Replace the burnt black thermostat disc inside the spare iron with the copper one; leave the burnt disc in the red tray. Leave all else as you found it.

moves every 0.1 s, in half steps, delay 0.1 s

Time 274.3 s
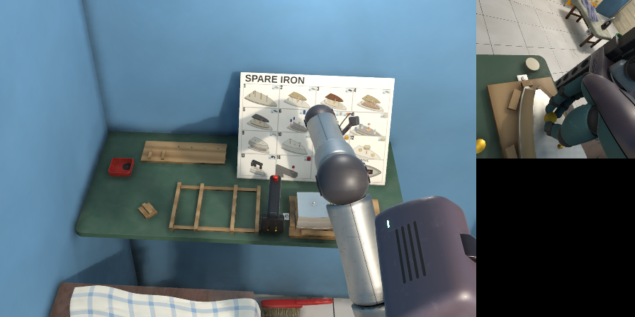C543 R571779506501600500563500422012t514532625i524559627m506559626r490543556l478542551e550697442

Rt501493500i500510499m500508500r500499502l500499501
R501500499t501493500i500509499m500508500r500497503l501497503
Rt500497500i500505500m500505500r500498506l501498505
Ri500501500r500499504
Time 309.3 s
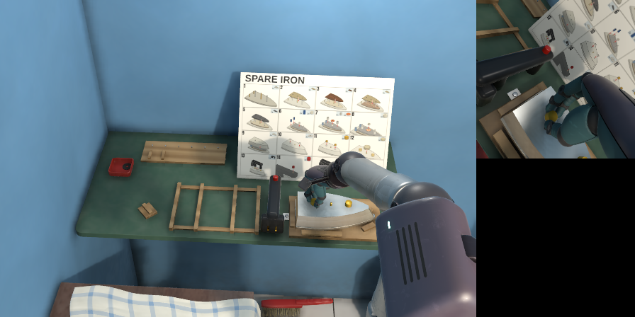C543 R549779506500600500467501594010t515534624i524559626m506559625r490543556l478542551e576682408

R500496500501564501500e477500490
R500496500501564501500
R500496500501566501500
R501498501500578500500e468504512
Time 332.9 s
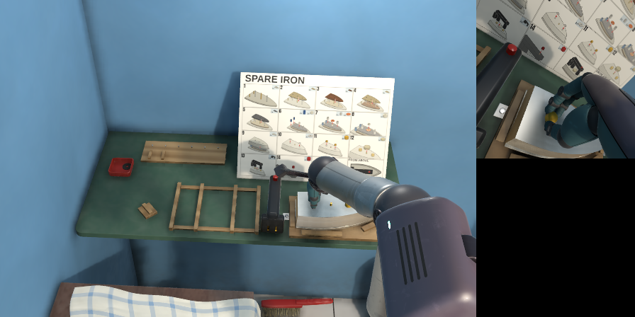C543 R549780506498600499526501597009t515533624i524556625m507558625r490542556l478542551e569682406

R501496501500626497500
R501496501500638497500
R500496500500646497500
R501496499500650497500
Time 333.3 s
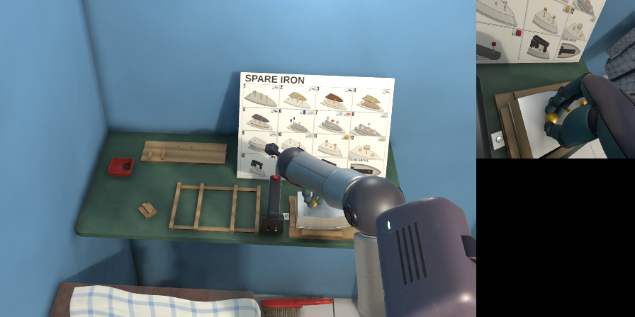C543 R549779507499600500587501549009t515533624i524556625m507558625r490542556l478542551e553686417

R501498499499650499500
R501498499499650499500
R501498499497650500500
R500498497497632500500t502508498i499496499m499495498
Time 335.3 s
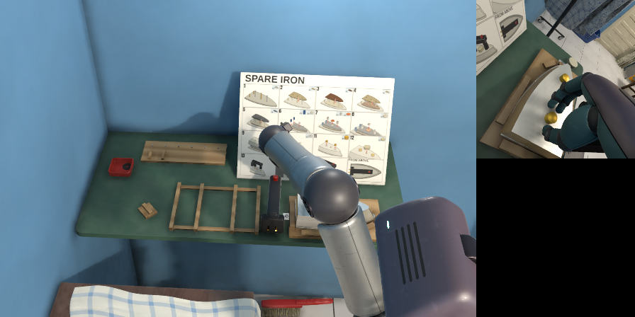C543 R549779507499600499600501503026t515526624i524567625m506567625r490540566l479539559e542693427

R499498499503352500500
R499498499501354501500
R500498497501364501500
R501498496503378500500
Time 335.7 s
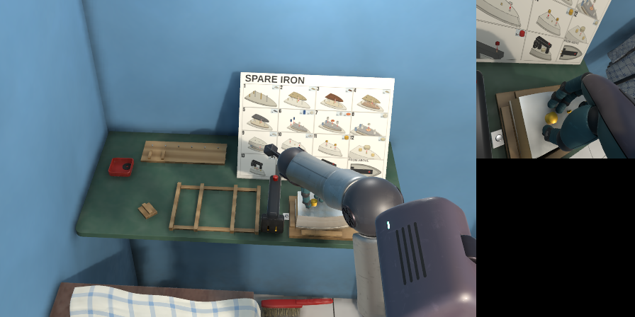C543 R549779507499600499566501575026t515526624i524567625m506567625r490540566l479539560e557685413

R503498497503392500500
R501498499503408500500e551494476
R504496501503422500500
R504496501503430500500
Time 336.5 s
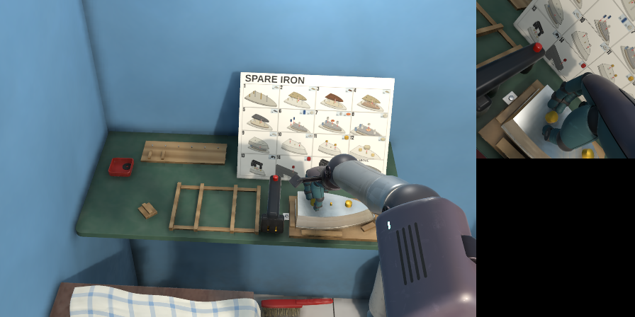C543 R549780506500600499475501597026t515526624i524567625m506567625r490540566l479539560e572682407

R501498501501430501500
R501498501501424501500e531506541
R501498501501406501500
R501498501501384501500
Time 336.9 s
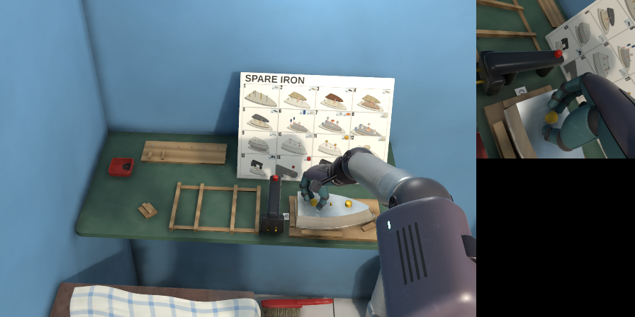C543 R549779507500600499439501579026t515526624i524567625m506567625r490540566l479539560e576682411

R500498500501368501500
R500498500500358503500
R503500500500354503500
R504500498499352501500
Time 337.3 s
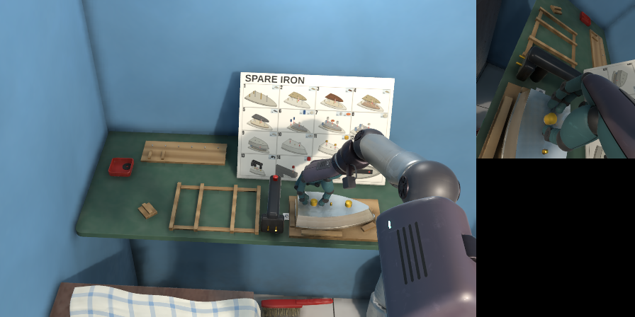C543 R548779507500600500402500519026t515526624i524567625m506567625r490540566l479539560e584686425

R504502498500352500500
R504502498500354500500t500504500i500495500m500495500
R504502498500354500500
R503500500500362497500t500504500i500495500m500495500
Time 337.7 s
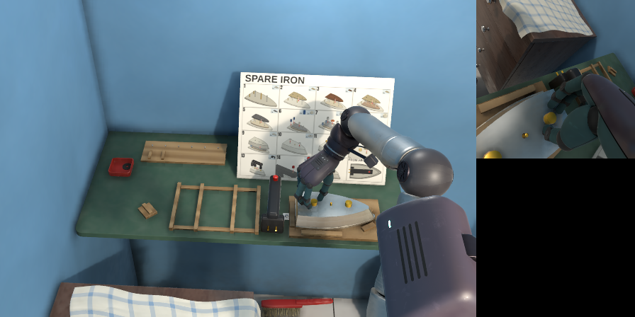C543 R549779507499600500426499433020t515529624i524564626m506564626r490540566l479539560e588698448

R501500499500400497500t500504500i500494500m500495500
Ri500495500m500495500
Rt500504500i500494500m500495500
R500500497499498499500t500499500i500498500m500499500
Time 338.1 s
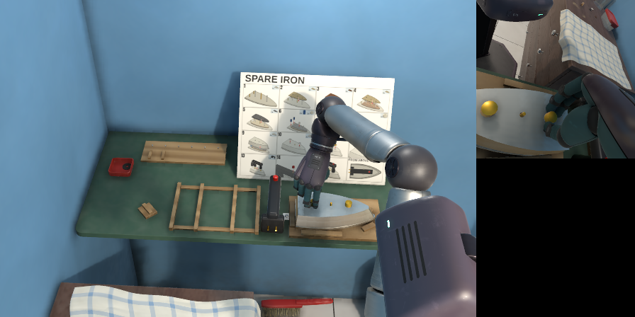C543 R549779507499600500460500409013t515532624i524559626m506560626r490540566l479539560e586703454

Rt500505498i499497498m500498498r500500499l500500499
R501500499500512500500t501511496i499495497m500496497r500500497l501500497
R501500499501550499500t501515495i499493497m500494497
R501498499501594499500r500500497
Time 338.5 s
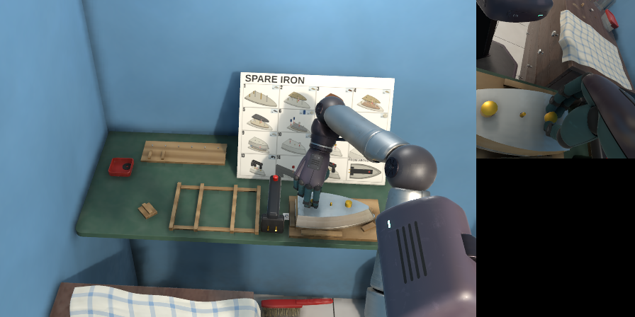C543 R549779507500600500453499412010t515533624i524558625m506558625r490540564l479539557e586702454

R501498499500626500500r500500497l501500497
R500496497500642500500
R501496499499648501500t503512497r500500497
R501496499500650500500r500500497l500500498
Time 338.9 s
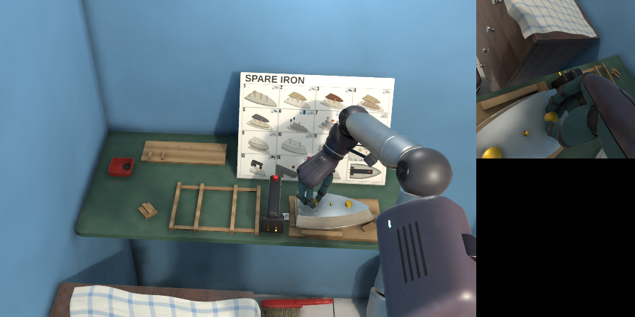C543 R549780507500600500410500456009t514533623i524557625m506558625r490540561l480539555e588696445

R501496499501650501500
R501496499501650501500
R501496499501644501500t504513496r500501498l500501498
R501496499501636501500
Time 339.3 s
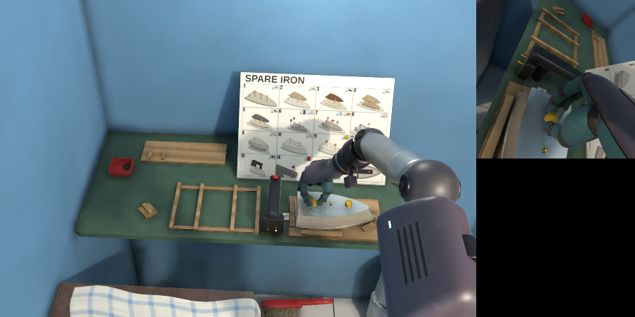C543 R549780507500600499407501537009t514533624i524557625m506558625r491539559l479539553e584686426

R501496499503618500500
R501496499503596500500i498494498r499501499l500501499
R501496499503578500500
R500496500501568501500e471496466
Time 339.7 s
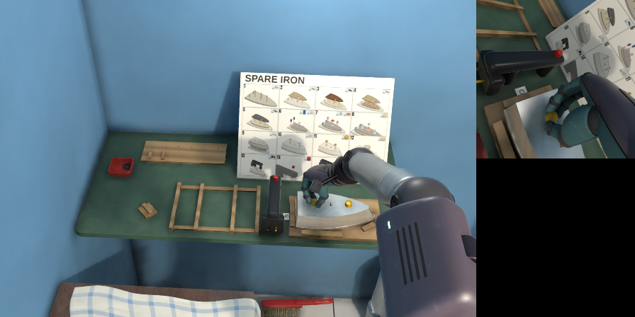C543 R549780507500600499448501586009t514534624i524558625m506558625r490541557l479541551e577682411

R500496500500566500500r500502499l500501500
R499496499500564500500
R499496499500566500500
R500496500501564501500e475500491
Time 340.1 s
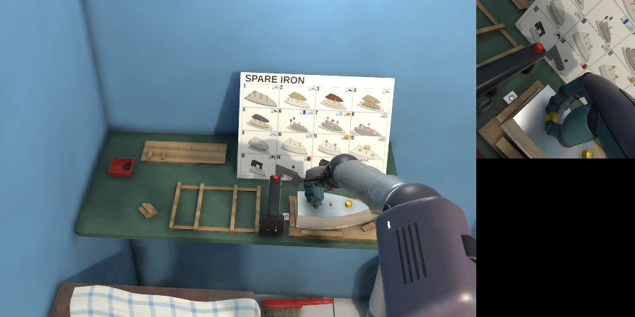C543 R549780506500600499482501598009t514534624i524557625m506559625r490542556l478542551e573682407

R501496501503564500500
R500498500501572499500
R501496501501586499500
R503496500501600499500t506512496m500492497e445508529
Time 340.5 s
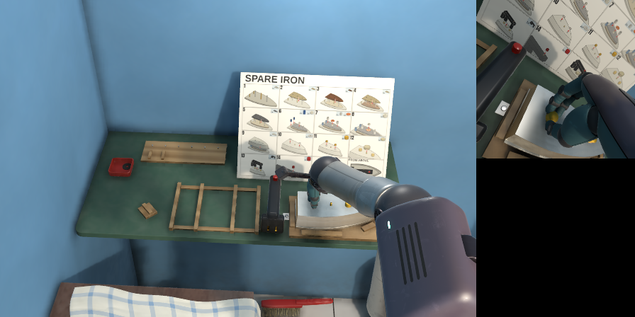C543 R549780506500600499519501598009t514534624i524557625m506560625r490543556l478542551e569682406

R503496500501616499500
R503496500501632499500
R503496500501642499500t505511497m499493497
R503498500500648500500t504508498i499496499m499494498
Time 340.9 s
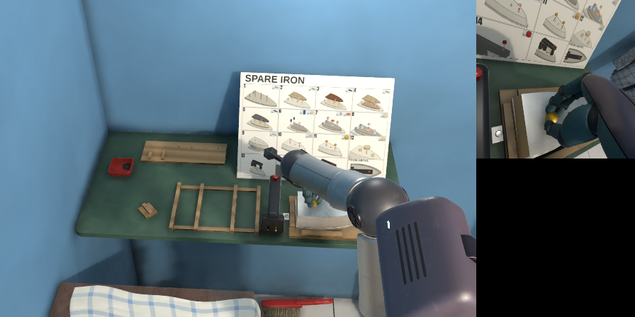C543 R549780507500600499574501567009t515534624i524557625m507559625r490543556l478542551e559684412

R504498498500650500500t504510497m499493497
R504498496500650500500t501512496m500492496
R501500496497648500500t500509497i500501500m500493496
R501500496497646500500t499507498i500501500m500494497
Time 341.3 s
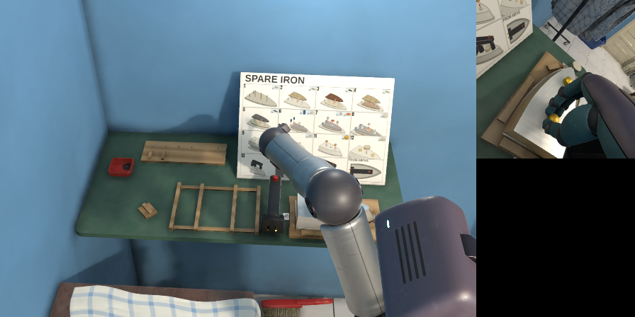C543 R549779507499600501599501490007t519535624i523554624m506560626r490543556l478542551e543692426

R500500497497616500500t500503499m499496499
R500500497497572500500t500498501m499499500
Rt500496501i500502500m499501500
Rt500494500i500504500m500503499
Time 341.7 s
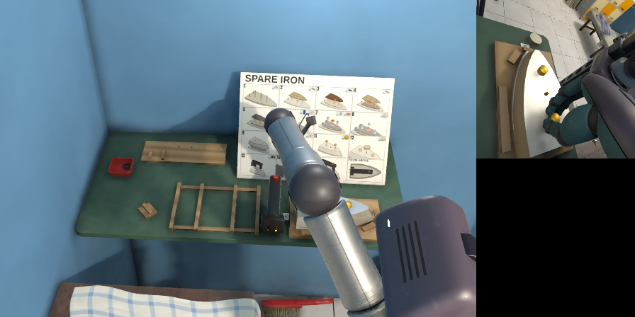C543 R549779507500600500576500435009t518535624i523555624m506562627r490543556l478542551e536701439

Rt499492500i500511501m500506499r500498502l500499501
Rt498494500i500512501m500506499r500498506l500499503
Ri500510501m500503500r500500505l500499503
Rt498499500i500503500r500499504l501498506
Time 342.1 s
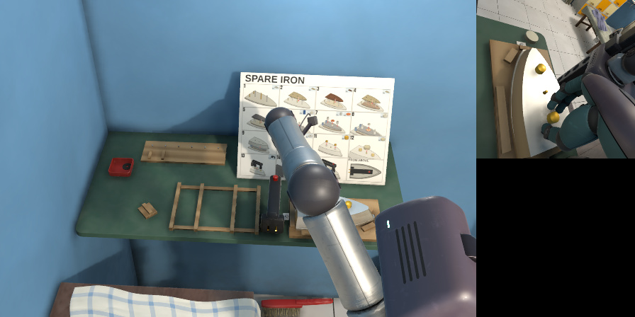C543 R549779507500600500575500433026t517527624i523568625m506569626r490541560l478541554e536702440

R501498499500496500500r500500502l500499503
R501498496500484500500r500500502l500500503
R500496494501460501500r500500502l500500502
R500496494501426501500r500500502l501499502
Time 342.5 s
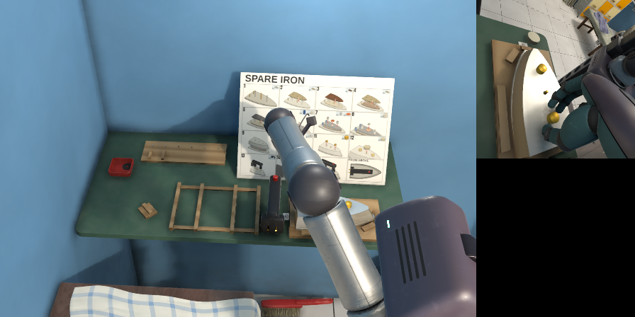C543 R549779507500600499578500437026t516527624i523568625m506568626r490541563l478540557e536702439

R501496496503394500500r500500502l501500501
R500498497501374499500r500500502l501500501
R500498497501364499500
R499498499501362499500
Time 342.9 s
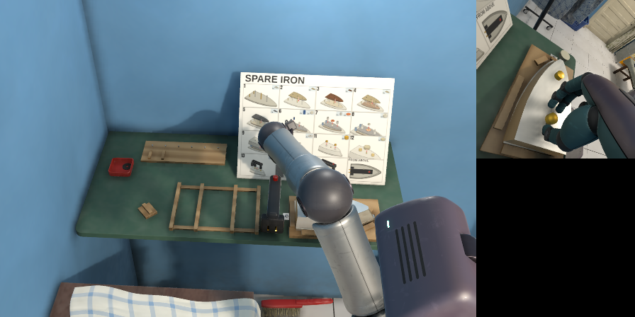C543 R549779506499600500600501498026t516527624i523568625m506568626r490541565l479539559e542692425

R501498499501362499500
R499498499501362499500
R501500499501362499500
R500500497500368500500
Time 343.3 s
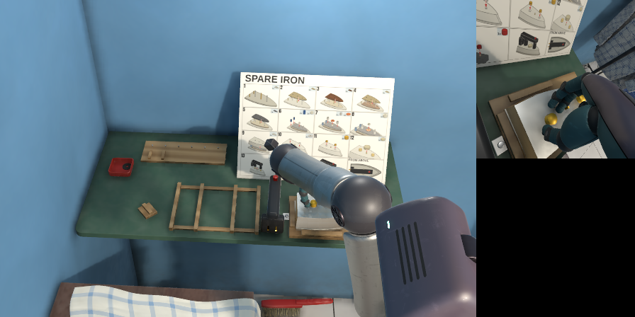C543 R549779506500600500579501561026t516527624i523568625m506568626r490541566l479539559e553686415

R503498497501376501500
R501498499503394500500
R503496500503412500500
R503498500503426500500e538498488
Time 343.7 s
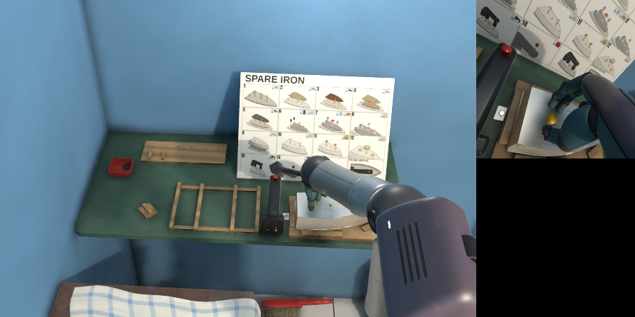C543 R549779506500600499524501597026t516527624i523568625m506568626r490541566l479539559e566682407

R504496501501434501500m500498499
R506498500501436501500t499503500i500496500m500494499
R504496501503436500500e523500507
R503498500503436500500t499503500i500496500
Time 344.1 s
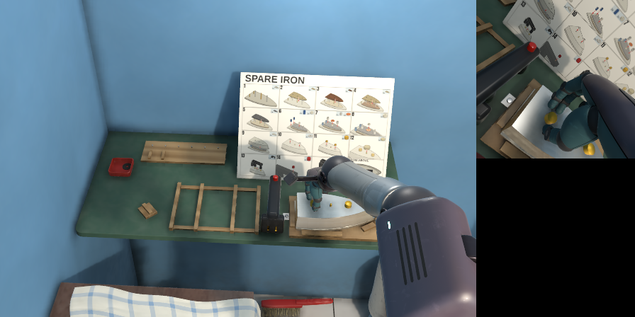C543 R549779506500600499486501599022t515528624i523566625m506565625r490541566l479539559e571682405

R501498501503436500500t500503500i500496500m500496500
R501498501501442501500t500503500i500496500m500496500
R501498501501462501500t500503500i500496500m500496500
Rt500501500i500496500m500496500
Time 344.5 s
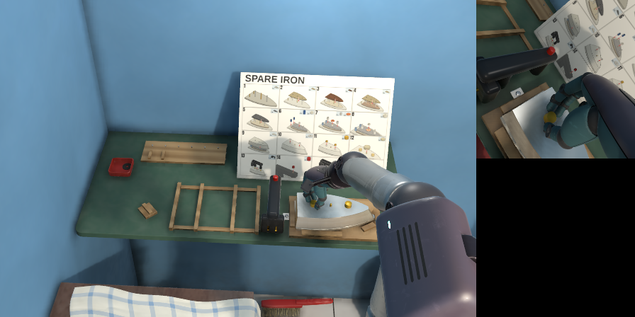C543 R549779506500600500454500589014t515531624i523561625m506559625r490541566l479539559e574682408

R500498500t500498500i500495500m500496500
R500498500500502500500t500501500i500499500m501500500
R501500499500504500500t500507498i500498499m500499499r500500499l500500499
R501500499500510500500t501514497i499496498m500497498r500500497l500500497
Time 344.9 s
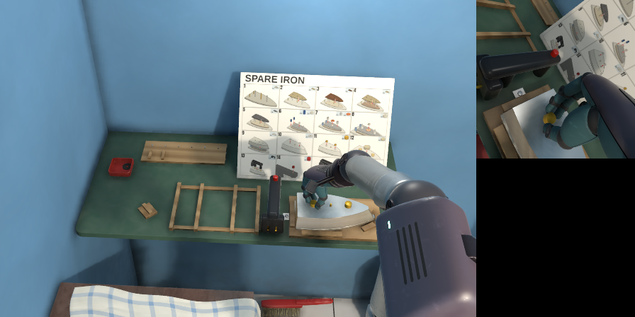C543 R549779506500600500451500587013t515530624i524559626m506558625r490541566l479539559e574682409

R501500499500526500500t501515495i499494497m499495497
R501500499500542500500t501514496r500500497
R500498500500554500500i499493498m500494498r500500497l501501498
R500498500500560500500t502513496l501501498e482500484
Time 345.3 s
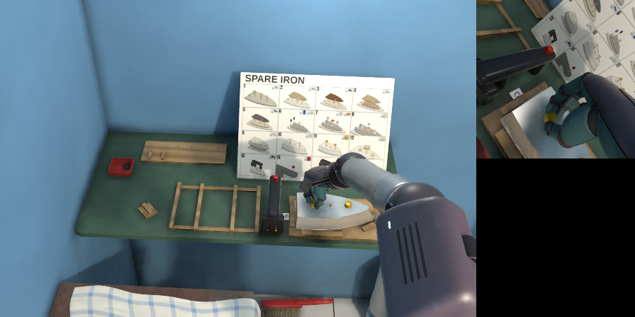C543 R549779506500600499465501593010t514533624i524559625m506557624r490540562l479539557e574682407

R500498500501562501500m500494498r500500497l501501498
R499498501501566501500t504512497r500500497l500500498
R500498500501568501500e472502499
R501498501500568500500t506512497m500493497r500501497l500500498
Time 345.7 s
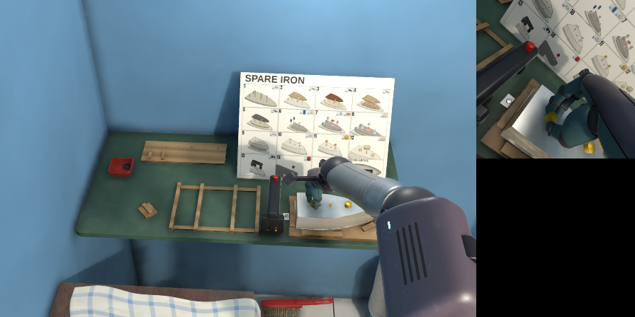C543 R549779506499600499503501600009t511534624i524557625m506558625r490540559l479540554e570682405

R501498501501578499500t508513496l500501498
R501498501501598499500
R501498501501616499500t508513496m499491496r499501499l500501499e420516538
R501498501501630499500
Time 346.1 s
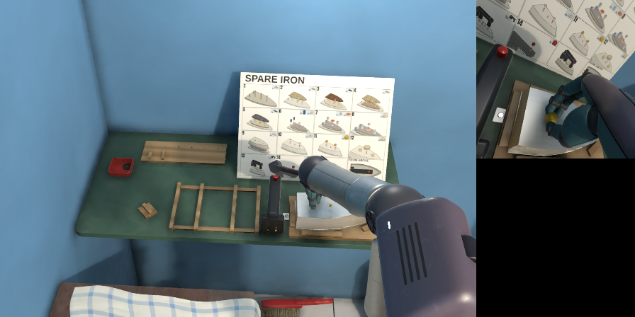C543 R549779506500600499542501591009t512534624i524557625m507558625r491541557l479541552e566682407

R501498501501638499500
R501498501500642500500t508513496r500501499
R501498499500644500500
R501498499499644501500
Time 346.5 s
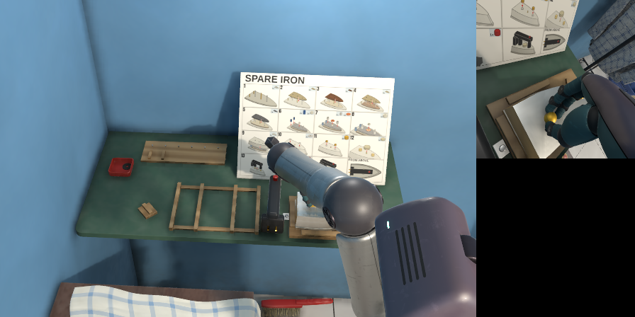C543 R549779506500600501596500528009t513533624i524558625m506556625r490542556l478541551e545689419

R501500499499644501500
R501500499499644501500t507514496i498492497m500496498
R501502499499632501500t505509498i498495498m500498499
R503502500497592503500t501502500i500498500m500502501
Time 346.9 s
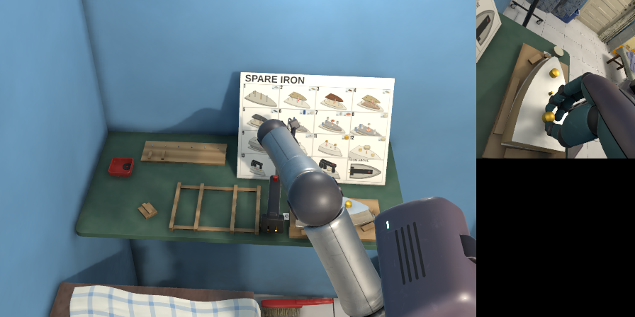C543 R549779506500600501591500460008t514533624i524559625m506553623r490543556l478541551e536697430

R503502500497552503500t501498500i500501500m500504501
Rt502496500i500503500m500506501
Rt503493500i500508500m500510501r500500501l500500501
Rt502493500i500508500m500510501r500500503
